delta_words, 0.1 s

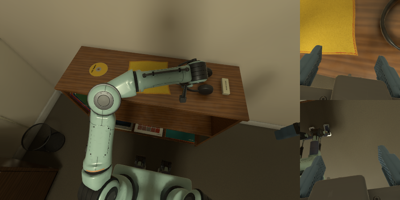R 472 426 97, 0 100 0, 98 0 -18, 94. L 120 528 395, -15 87 48, 95 26 -18, 94. Camera 1533, 0 87 48, 100 0 0

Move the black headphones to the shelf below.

R right 0 L right 38 down 19 away 19 tipaway 4 cw 1 tipright 9
